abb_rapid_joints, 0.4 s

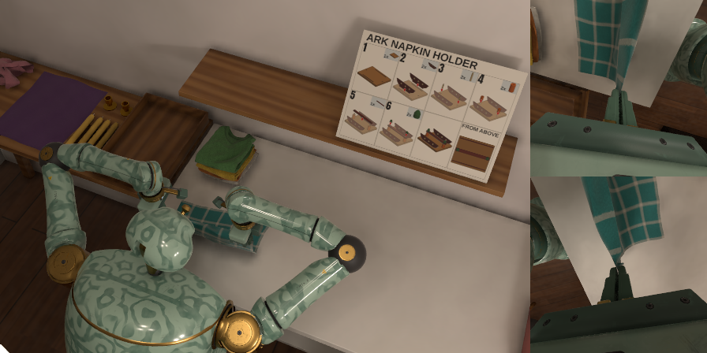R joints 137 39 -87 128 146 -113 37, 436 -128 153, 16 0 -99, 99 0 16, 2. L joints 130 41 -79 131 149 -121 44, 425 139 149, 15 0 -99, -99 0 -15, 2. Torso joints 123. Base. Camera -445 -531 1648, 58 23 -78, 38 -93 1
T_ROB_R: MoveAbsJ [137.0,38.9,-87.1,128.4,146.1,-113.1,37.4], vmax, fine, tool0;
T_ROB_R: g_MoveTo 2.5;
T_ROB_L: MoveAbsJ [130.0,40.8,-79.4,131.3,149.1,-120.7,43.9], vmax, fine, tool0;
T_ROB_L: g_MoveTo 2.5;
Set_torso [122.8];
Set_base [0.0,0.0,0.0];

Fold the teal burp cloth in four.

T_ROB_R: MoveAbsJ [133.8,38.3,-86.4,126.3,146.5,-114.5,36.8], vmax, fine, tool0;
T_ROB_R: g_MoveTo 5.0;
T_ROB_L: MoveAbsJ [126.9,41.4,-79.4,131.8,148.5,-120.4,43.6], vmax, fine, tool0;
T_ROB_L: g_MoveTo 0.0;
Set_base [-0.1,-0.2,0.0];
